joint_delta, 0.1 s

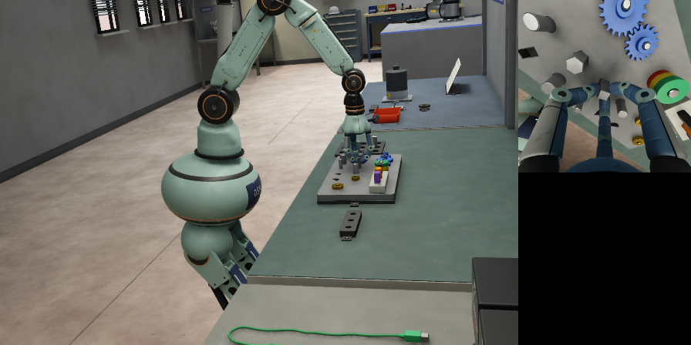R joints -5 22 118 -2 33 76, 406 40 41, -1 0 -100, 35 -93 0, 14, tips 0 -15 146, 14 8 146, -11 7 146. Torso joints 282. Base. Camera 627 -1763 572, -28 92 -29, 96 26 -11

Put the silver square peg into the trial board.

R501506500500493499486t501511494i484490490m511494494 B500500500
